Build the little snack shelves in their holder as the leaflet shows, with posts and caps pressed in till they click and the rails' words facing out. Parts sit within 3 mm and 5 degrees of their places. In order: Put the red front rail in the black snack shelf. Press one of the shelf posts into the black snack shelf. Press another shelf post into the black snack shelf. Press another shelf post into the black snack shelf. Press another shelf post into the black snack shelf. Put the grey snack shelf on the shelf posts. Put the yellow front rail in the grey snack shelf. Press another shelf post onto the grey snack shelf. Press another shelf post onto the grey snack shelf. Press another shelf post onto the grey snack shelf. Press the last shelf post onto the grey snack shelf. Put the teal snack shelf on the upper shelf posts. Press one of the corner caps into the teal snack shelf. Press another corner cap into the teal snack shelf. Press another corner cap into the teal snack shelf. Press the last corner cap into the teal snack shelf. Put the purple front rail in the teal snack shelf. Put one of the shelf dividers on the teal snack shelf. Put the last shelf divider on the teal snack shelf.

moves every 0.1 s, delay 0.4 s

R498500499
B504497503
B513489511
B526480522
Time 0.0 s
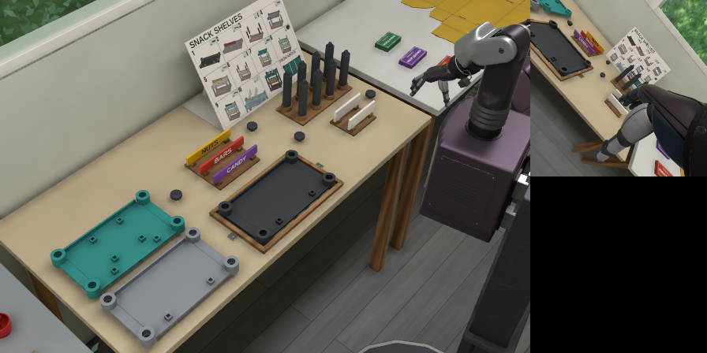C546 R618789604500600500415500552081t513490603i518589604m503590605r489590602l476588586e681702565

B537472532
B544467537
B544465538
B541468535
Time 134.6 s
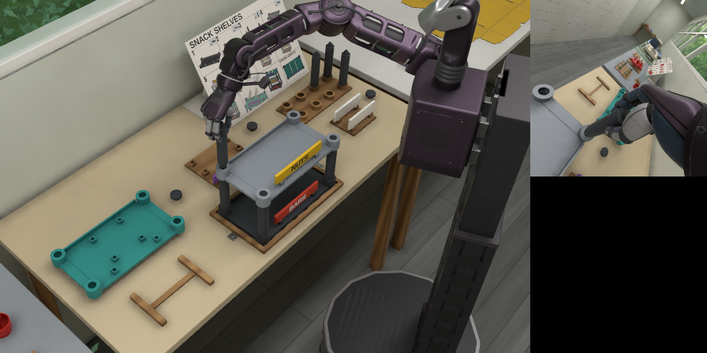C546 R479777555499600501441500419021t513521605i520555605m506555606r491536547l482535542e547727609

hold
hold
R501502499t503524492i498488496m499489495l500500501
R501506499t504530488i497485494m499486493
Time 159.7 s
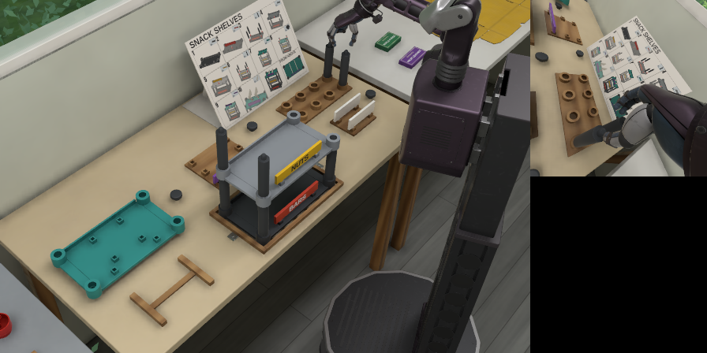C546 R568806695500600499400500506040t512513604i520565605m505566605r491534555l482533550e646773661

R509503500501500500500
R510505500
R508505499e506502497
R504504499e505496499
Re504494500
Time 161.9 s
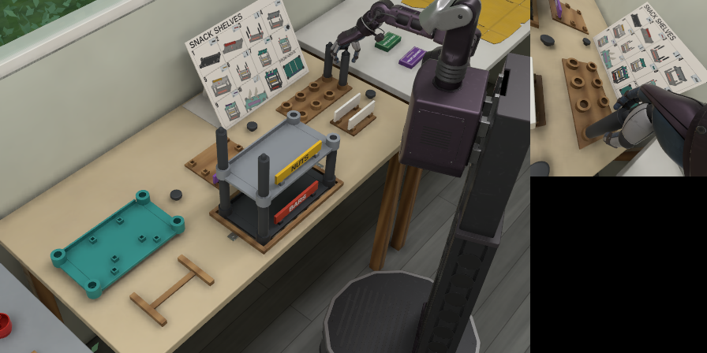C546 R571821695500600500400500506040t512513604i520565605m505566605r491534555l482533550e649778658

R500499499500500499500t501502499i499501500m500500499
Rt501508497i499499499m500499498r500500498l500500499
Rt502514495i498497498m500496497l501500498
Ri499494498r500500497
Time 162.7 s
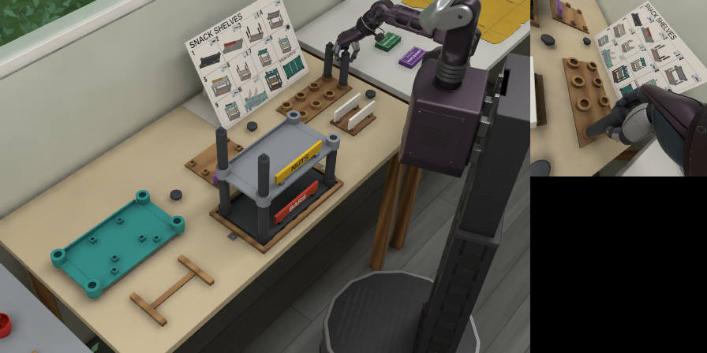C546 R572821695501600500400501506022t513523604i520557605m505557605r491534553l482533548e649778658

R500486499
R500491498r500500498l500500498
hold
R500499499
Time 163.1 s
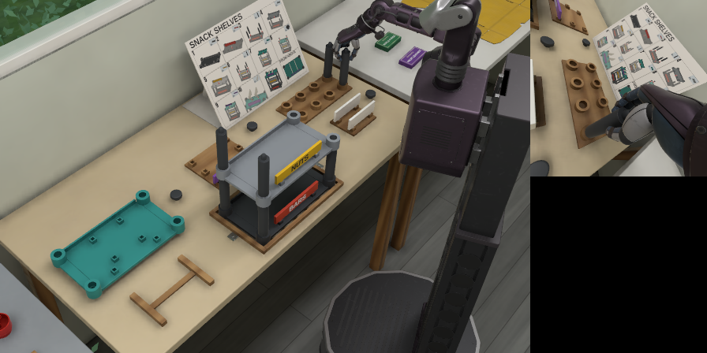C546 R571818695500600500400500506022t512522604i520556605m505556605r492533551l482533546e649777658

Rr500501498l500501499
hold
R498496498
R497490497500498500500
R492480493500495500500
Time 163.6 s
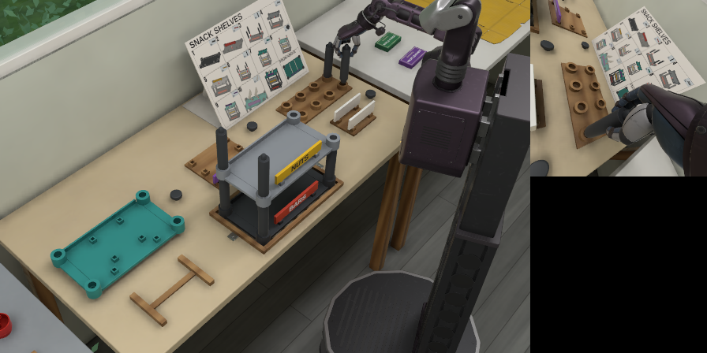C546 R572816695500600500400500506022t512522604i520556605m505556605r492533549l482533544e649776658

R486471487500493501500
R478464479500491501500
R472462471500489500500
R469463465500488500500
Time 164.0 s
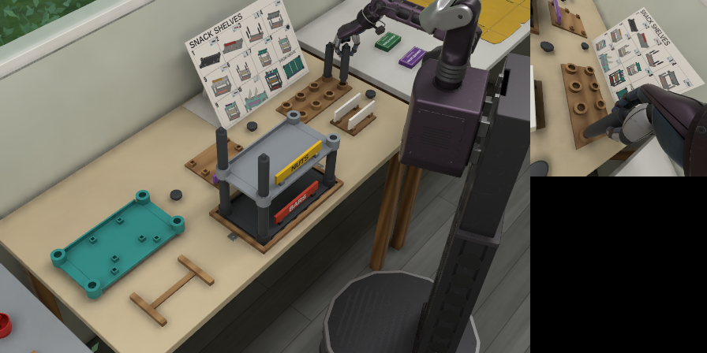C546 R571814694501600500400500505022t512522604i520556605m505556605r492534548l482534543e648775659

R469465461500487501500
R470467458500486501500
R470470456499486501500
R471473454499486501500
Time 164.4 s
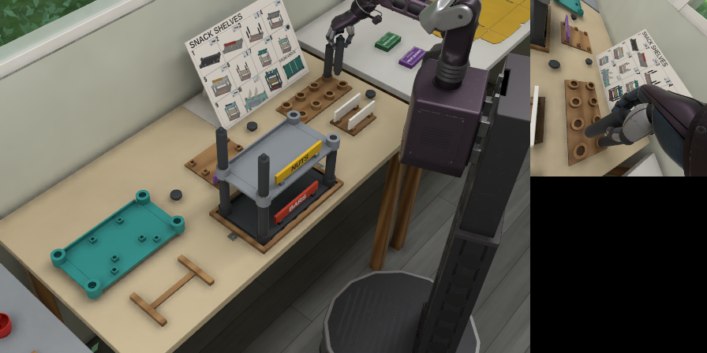C546 R562800686500600501400500492022t512522604i520556605m505556605r492534548l482534543e643765663

R472475452499485501500e476456502
R474477450500485501500e473462500
R475479448500485501500
R476480447500485501500
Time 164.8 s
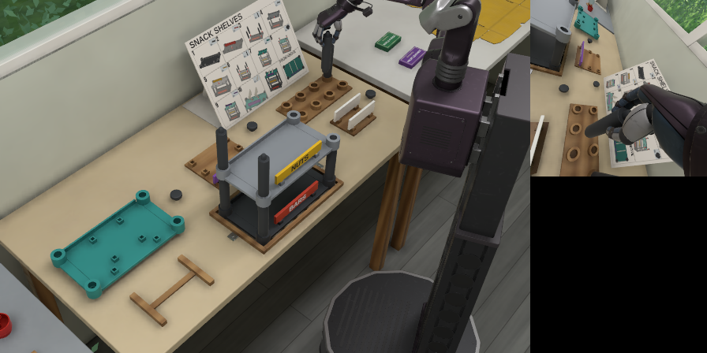C546 R550788670499600500404499474022t512522604i520556605m505556605r492534548l482534543e636748666

R477482446499486501500
R478485445499486501500
R479486443499486501500
R481489442500487501500e466479489
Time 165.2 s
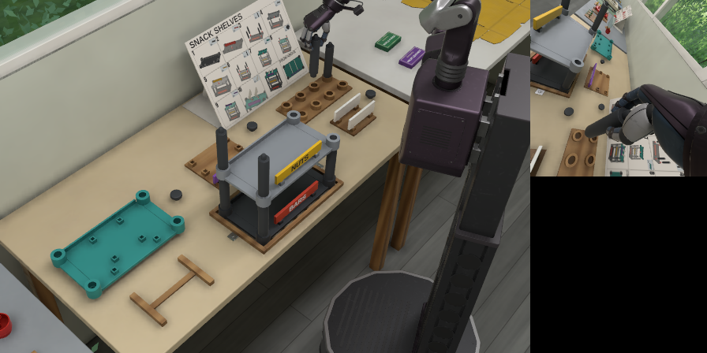C546 R540779651499600501411499455022t512522604i520556605m505556605r492534548l482534543e625732665

R483491442499488501500
R486495447499489501500
R489499454499490501500
R493502466499492501500
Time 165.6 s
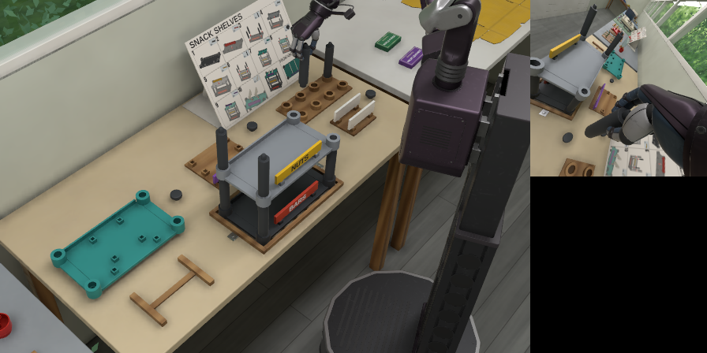C546 R532773630498600500421499439022t512522604i520556605m505556605r492534548l482534543e611721661

R496504479499494501500
R499504490500496501500
R500504496
R500503498
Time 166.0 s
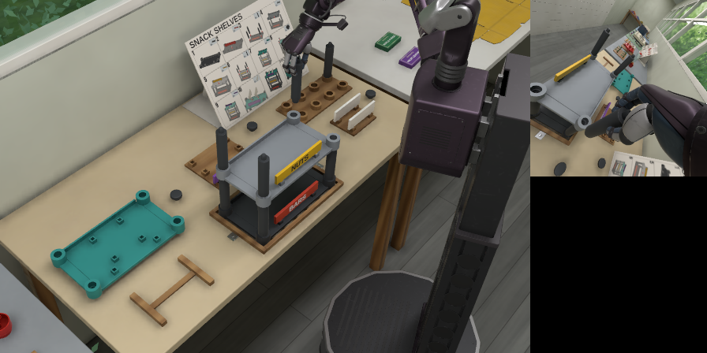C546 R527772610498600500431498428022t512522604i520556605m505556605r492534548l482534543e600715656

hold
hold
hold
hold
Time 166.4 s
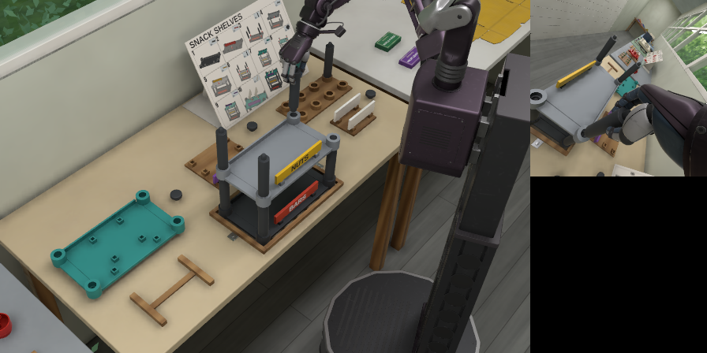C546 R526773607497600500434498425022t512522604i520556605m505556605r492534548l482534543e598715655

hold
R500503498500500499500
R500506498
R500508498
R500507498
R500506498
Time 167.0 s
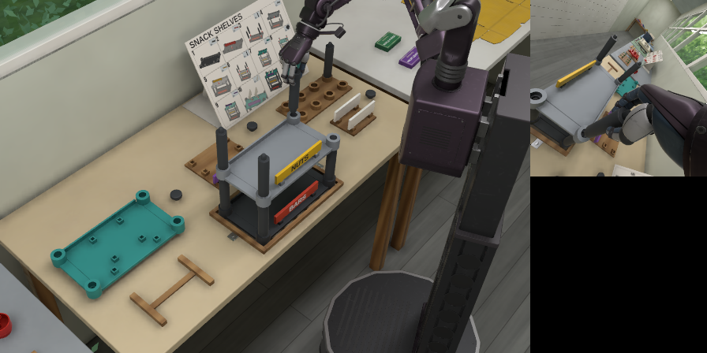C546 R526774607497600499434498425022t512522604i520556605m505556605r492534548l482534543e598715655

R501505498
R501503499
hold
hold
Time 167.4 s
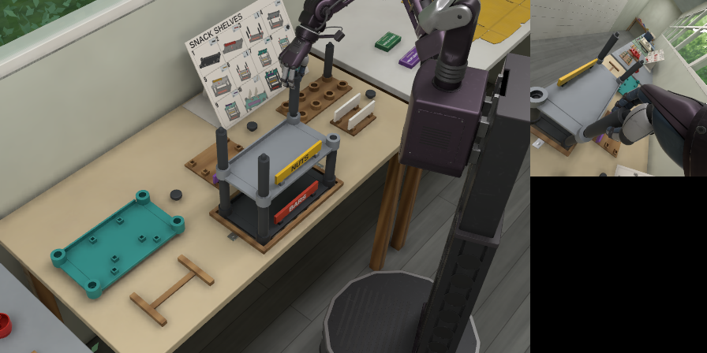C546 R526777606498600499434498425022t512522604i520556605m505556605r492534548l482534543e596716655

hold
R500503498t502520493i499490497m499489495r500501500l500501500
R500506498t503526490i498487496m499486493e498505502
R500509499t503527490
R500510499i498486496m500486494r500501499
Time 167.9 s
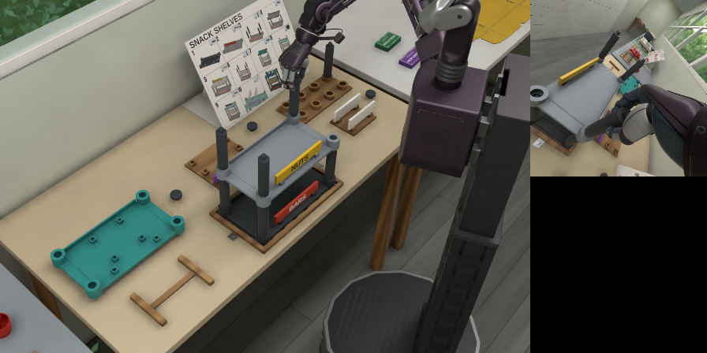C546 R526778606498600499434498425022t512522604i520556605m505556605r492534548l482534543e596716655

R500510499
R501511498
R500511499
R500509500t503528489
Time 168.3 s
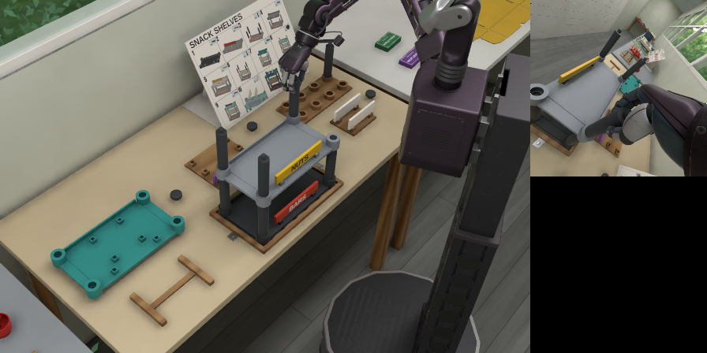C546 R526781606497600499434498425020t512523604i520556605m505555604r492535548l481535543e596717656

R500503500
R500497499
R499495499
R500495499
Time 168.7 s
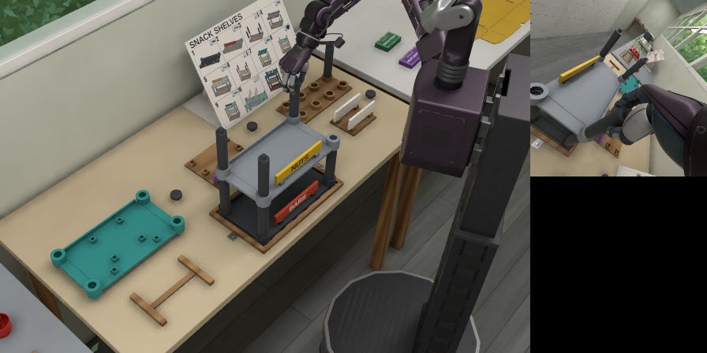C546 R526781606497600499434497425020t512523604i521555605m505555604r492536547l481535543e595717656

R500495498
hold
hold
hold
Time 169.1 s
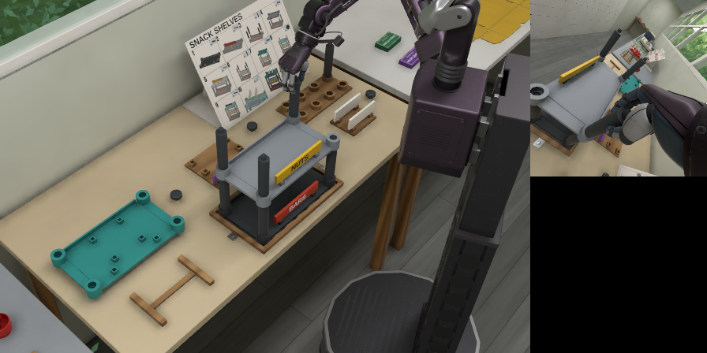C546 R526780606498600499434498425020t513523604i521556605m505556605r492536547l481535543e596717656

R501500499
R501502499t502521493i498489497m499489496
R501502499t501507498i499496499m500496499
Rt500499500i500501500m500501500
Rt500497500i500503500m501503500
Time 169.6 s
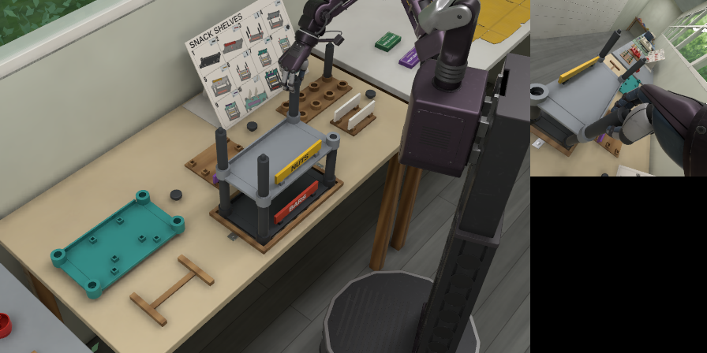C546 R526780606498600499434498425020t513523604i521556605m505556605r492536547l481535543e596717655

Rt500496500i500505500m500505500
Rt500495500i499506500m500506500r500500503l500499503
Ri499504500m500504500r500499503
Rt500498500r500498506l500499503
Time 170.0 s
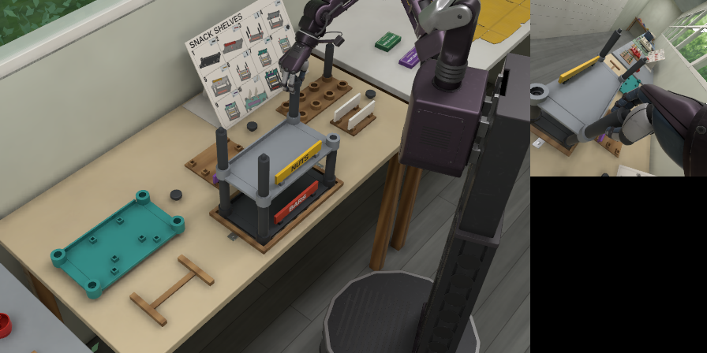C546 R526780606498600499434498425025t513520604i521557605m505557605r492536547l481535543e596717656

Rr500499503
R500496499r500500503l501498503
R500490499r500500502
R500481499
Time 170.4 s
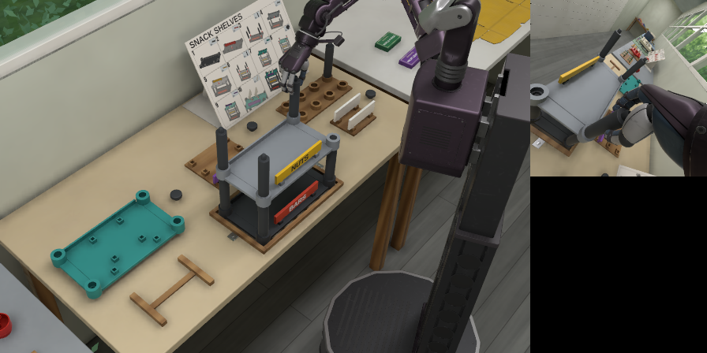C546 R526780606498600499434498425034t512516604i520563605m505563605r492535550l481534546e596717656

R501475498t500497500i500503500m500503500r500500502l500500501e506496499
R501471498500498500500e506497500
R501473499500497499500r500500501e504498500
R500480499500496500500l500500501
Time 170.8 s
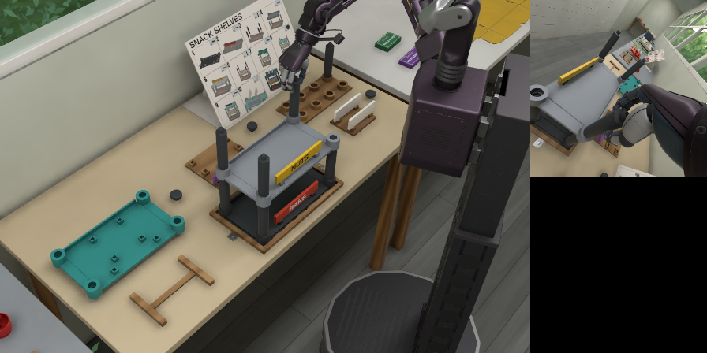C546 R526777606498600499434498425034t512516604i520563605m505563605r492534554l482532549e597716655

R500488499500496500500
hold
hold
hold
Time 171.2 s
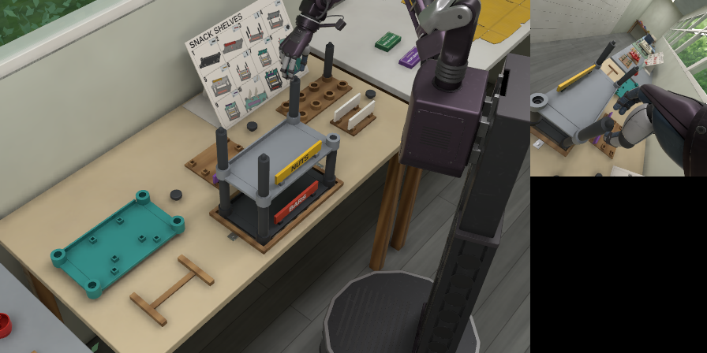C546 R526767606498600499437498423040t512513604i520565605m505566605r492534555l482532550e598715655

hold
R501500498
hold
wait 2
R500499501501501500500
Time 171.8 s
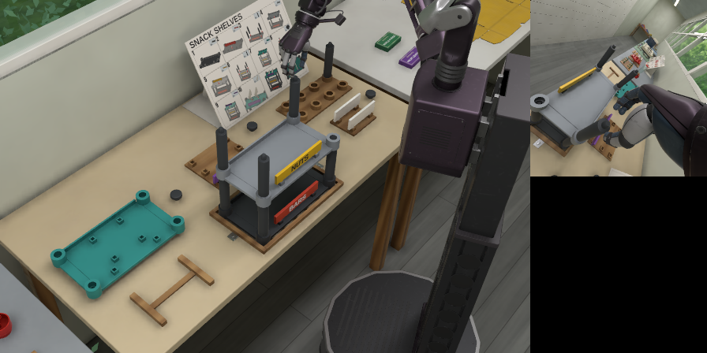C546 R526766606498600499438498421040t512513604i520565605m505566605r492534555l482532550e598715655

R498497514502504502500
R496494537503510504500
R496490565504518507500
R501488593505525509500
R512491614505531509500
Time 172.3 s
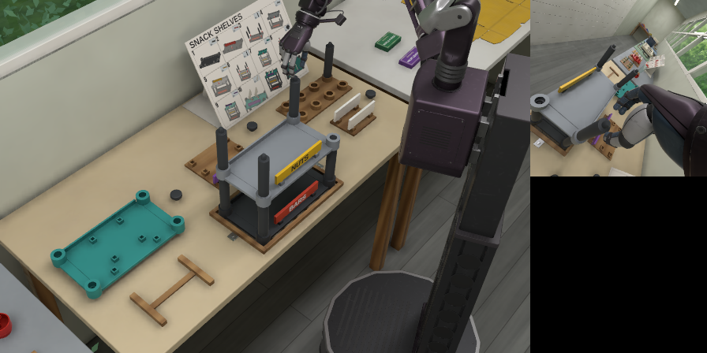C546 R526765608497600500437499422040t512513604i520565605m505566605r492534555l482532550e599714655

R527500628504536508500
R542515628502537506500
R553534620499537503500
R557553604496534499500
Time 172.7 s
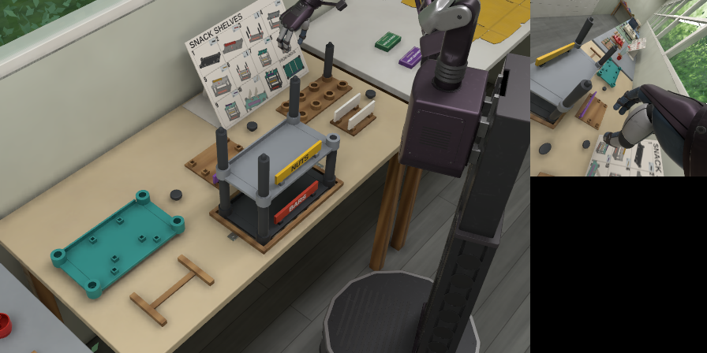C546 R526762642488599508417494445040t512513604i520566605m505566605r492534555l482532550e615719661

R552569581494529496500
R542576557493524494500
R530575535492518493500
R519564518493513494500
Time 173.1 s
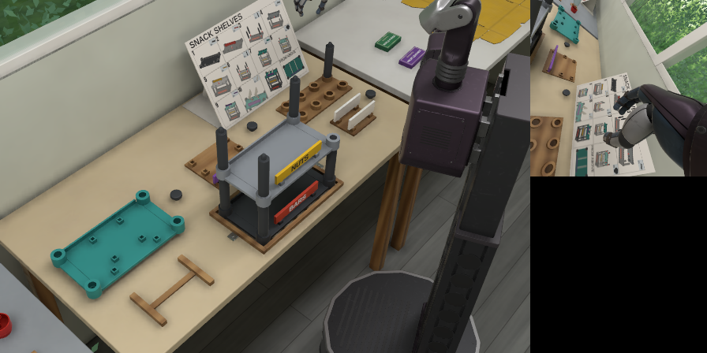C546 R545773689487599511401489490040t512513604i520566605m505566605r492534555l482532550e634740665

R511547508495508495500
R505527502498504497500
R502511500
Re505551497
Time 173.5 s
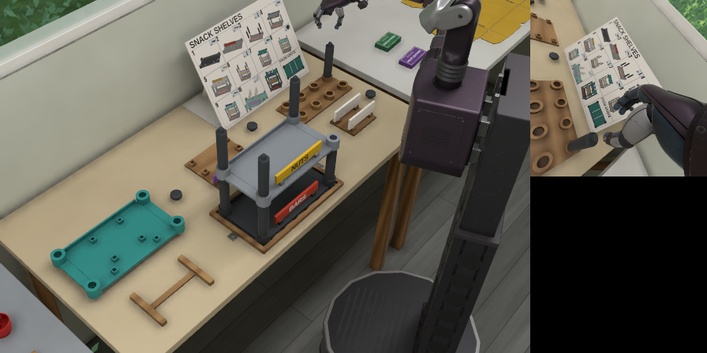C546 R558801705497600502401497516040t512513604i520566605m505566605r492534555l482532550e638753666

Re506569495
hold
R494501496500500499500
R499504498
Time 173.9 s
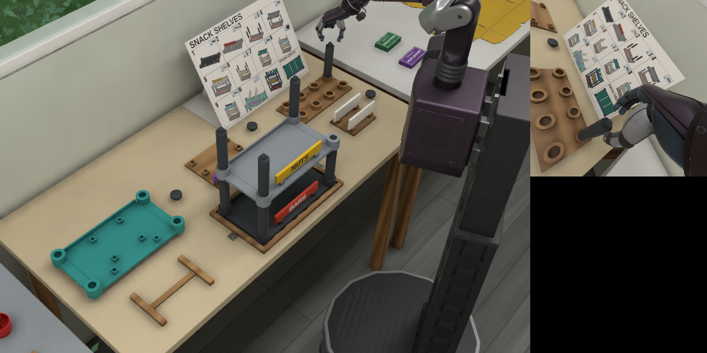C546 R560808707500600500402500520040t512513604i520566605m505566605r492534555l482532550e637751666

R500510498
R500519499
R500526499500500499500
R499528498
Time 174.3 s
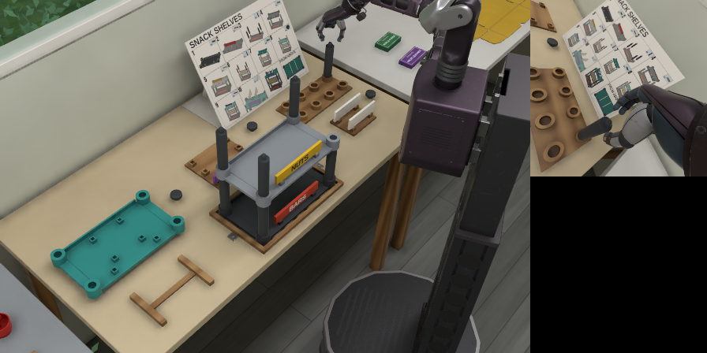C546 R559809706500600500402500520040t512513604i520566605m505566605r492534555l482532550e637766665

R500522499
R500514499
R500506499
hold
